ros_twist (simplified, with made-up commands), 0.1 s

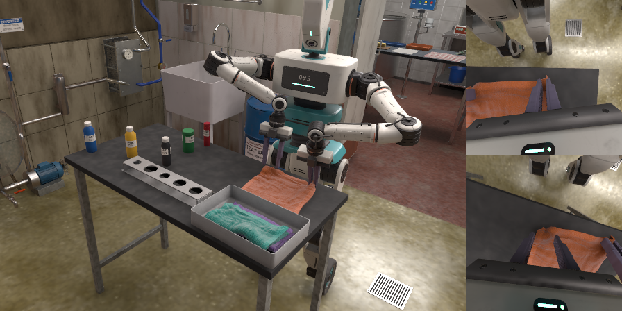R 313 -42 51, 14 1 -99, -5 100 0, 50. L 307 149 18, -26 -2 -97, -5 100 -1, 9. Base. Camera 1604 547 791, -77 -46 -45, -53 85 3

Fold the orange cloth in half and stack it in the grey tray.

right_twist: {linear: {x: -0.001, y: 0.015, z: -0.001}, angular: {x: 0.00, y: 0.00, z: 0.00}}
right_gripper: {position: 0.050}
left_twist: {linear: {x: 0.007, y: 0.075, z: 0.037}, angular: {x: 0.00, y: 0.00, z: 0.00}}
left_gripper: {position: 0.000}
cmd_vel: {linear: {x: 0.000, y: 0.000}, angular: {z: 0.00}}
